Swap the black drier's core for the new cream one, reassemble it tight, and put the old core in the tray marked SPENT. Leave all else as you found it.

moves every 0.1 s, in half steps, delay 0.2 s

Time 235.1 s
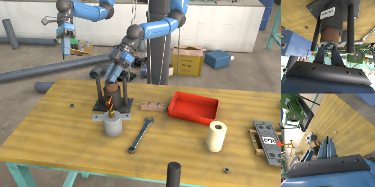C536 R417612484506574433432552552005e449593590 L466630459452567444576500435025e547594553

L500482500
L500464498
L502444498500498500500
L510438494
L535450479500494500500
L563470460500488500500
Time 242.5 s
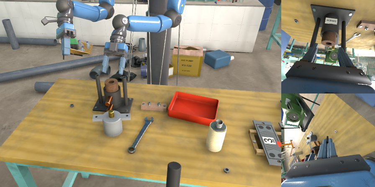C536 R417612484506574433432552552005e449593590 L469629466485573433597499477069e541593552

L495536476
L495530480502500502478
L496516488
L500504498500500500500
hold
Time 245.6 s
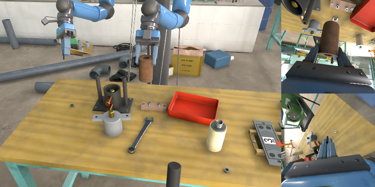C536 R417612484506574433432552552005e449593590 L512610452491573432599501488057e553595557

L609536488500492500500
L609534488500492500500
L607536488500490500500
L605536486500490500500
L597534487500492498500
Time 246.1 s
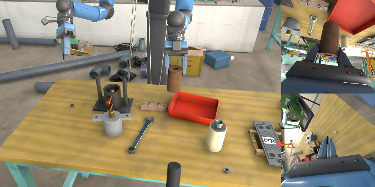C536 R417612484506574433432552552005e449593590 L541621448497573432600501496057e558596565

L582530491500494498500
L548528496
L516524499
L502516500
L498508502
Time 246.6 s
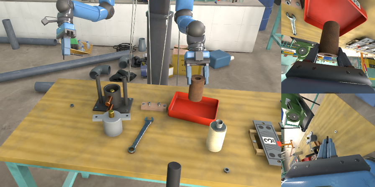C536 R417612484506574433432552552005e449593590 L559630446500573432600500500057e558596565

hold
hold
hold
L500510500
L500526500
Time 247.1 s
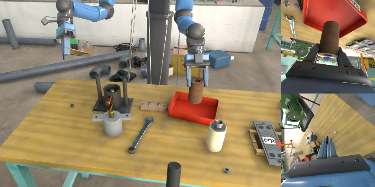C536 R417612484506574433432552552005e449593590 L559631446500573432600500500057e558596566

L500542500
L500548502
L500542502
L500532502
L500522500
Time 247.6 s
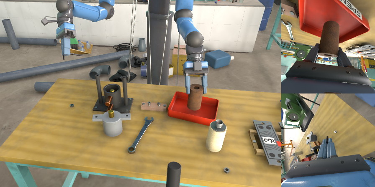C536 R417612484506574433432552552005e449593590 L559643446500573432600500500057e558596566

L500514500500498500519
L500506502
hold
hold
hold
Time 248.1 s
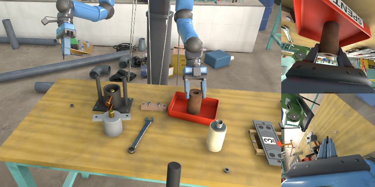C536 R417612484506574433432552552005e449593590 L559645446501573432600500501072e558596565

hold
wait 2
L502490510
L501476522
L501464532
L501458532500498500500
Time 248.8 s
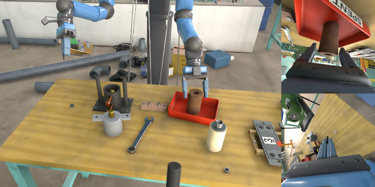C536 R417612484506574434432552552005e449593590 L559644447501573432600500501076e558596568

L502458502498492500500
L505466464496484500503
L509480424496478500500
L512492398496474498504
L512492388494472498500
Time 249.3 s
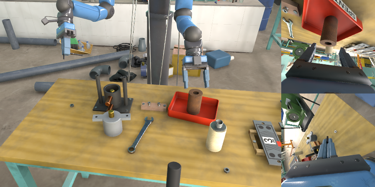C536 R417612484506574433432552552005e449593590 L560634444508572431599500512077e558596564

L512492390494472500500
L509492404494474500500
L509492420494478498500
L506494444496486498500
L503496466498492500500
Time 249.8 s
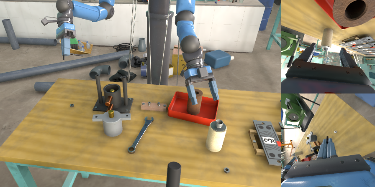C536 R417612484506574434432552552005e449593590 L563632418525568431594500534080e555591536

L503498484
L502498492500498500500
L502500496500498500500
hold
hold
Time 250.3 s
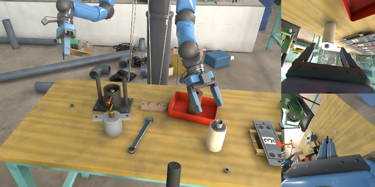C536 R417612484506574433432552552005e449593590 L564632410530567432592500540080e554588530

L500498502
hold
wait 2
L506510488
L511524476
L515536465
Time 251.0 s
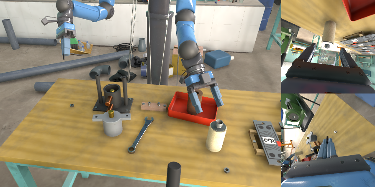C536 R417612484506574433432552552005e449593590 L564633410530567432592500540080e555588529

L520542455
L520542455
L517536463
L513528472
L509518482
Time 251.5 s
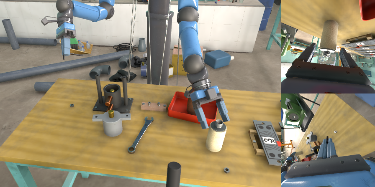C536 R417612484506574433432552552005e449593590 L569643398530567432592500540080e555580515

L504508492
hold
hold
L500500500500500500467
L500500500
hold
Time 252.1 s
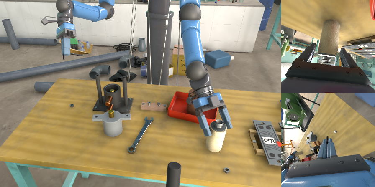C536 R417612484506574433432552552005e449593590 L570646396530567432592500540080e556577510

hold
hold
hold
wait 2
L500482502
L498464502
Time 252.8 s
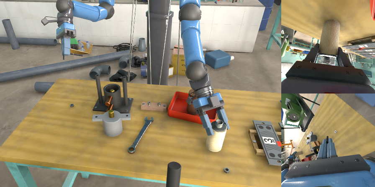C536 R417612484506574433432552552005e449593590 L570646396530567432592500540058e556577510

L492444502
L482436511500504500500
L455440530498508500500
L426452547498512500500
L408460557498516498500
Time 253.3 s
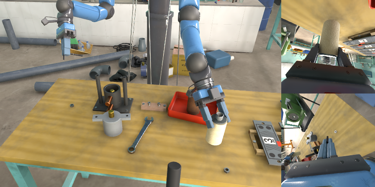C536 R417612484506574434432552552005e449593590 L565633399527568432593500537058e555583518

L402460557498518500500
L402462559500518500500
L402462559500518500500
L402464561500518500500
L402464561498518500500
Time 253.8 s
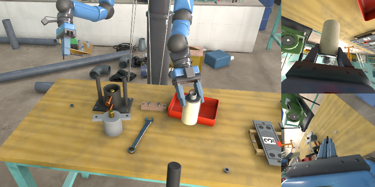C536 R417612484506574433432552552005e449593590 L539623415516567428598500522058e550590534

L400462560498518500500
L400462560500518500500
L400462560500518500500
L400464560500518500500
L400464560498518500500
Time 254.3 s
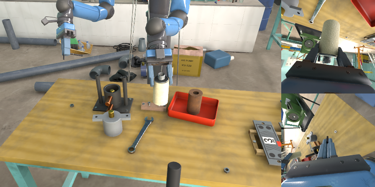C536 R417612484506574433432552552005e449593590 L515614430505567426600500507058e546592544

L402462561498520500500
L402462561500520502500
L400462560500518502500
L400462560500518500500
L404466559500516500500
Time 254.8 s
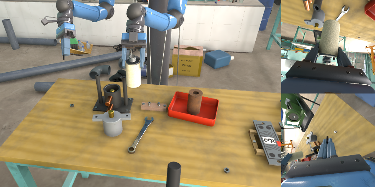C536 R417612484506574433432552552005e449593590 L488605447492567427599500489058e541592547

L424484547500514500500
L449502532498510500500
L475518515
L494522504
L500518500
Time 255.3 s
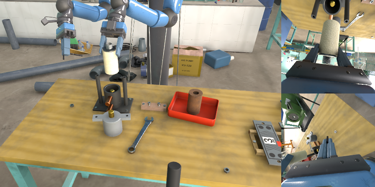C536 R417612484506574433432552552005e449593590 L468602459484567428597499477058e536591548

L502512500
L500506502
L500502502
hold
hold
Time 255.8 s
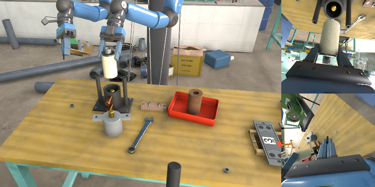C536 R417612484506574433432552552005e449593590 L468605459483567428597500477058e537592549

hold
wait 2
L500512502
L500530502
L500542502
L500548502
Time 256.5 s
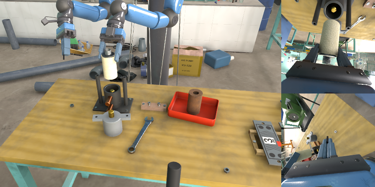C536 R417612484506574433432552552005e449593590 L468609459483567428597500477058e537592549

L500552502
L502552502
L502552502
L500552502
L500552502
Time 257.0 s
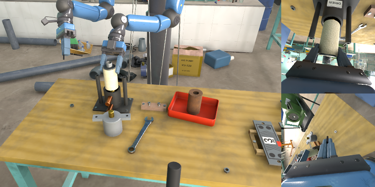C536 R417612484506574433432552552005e449593590 L468623459483567428597500477058e540593551

L502550502
L502544502
L500534502
L500522502
L500514502500500502510
